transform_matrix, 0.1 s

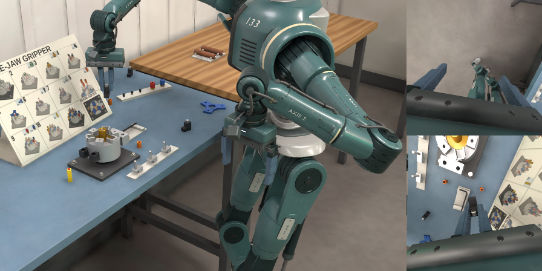R 493 -204 182, 0 0 -100, 97 -23 0, 15. L 232 420 238, -1 0 -100, 58 -82 0, 110. Base. Camera 603 1492 945, -21 -85 -48, -97 23 3
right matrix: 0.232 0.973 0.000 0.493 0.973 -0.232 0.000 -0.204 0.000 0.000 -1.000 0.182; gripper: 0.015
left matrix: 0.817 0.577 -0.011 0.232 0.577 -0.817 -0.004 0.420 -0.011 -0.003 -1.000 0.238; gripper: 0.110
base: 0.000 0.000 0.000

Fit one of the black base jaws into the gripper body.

right matrix: 0.275 0.961 0.001 0.503 0.961 -0.275 0.004 -0.143 0.004 0.000 -1.000 0.177; gripper: 0.010
left matrix: 0.817 0.577 -0.011 0.232 0.577 -0.817 -0.005 0.420 -0.012 -0.002 -1.000 0.238
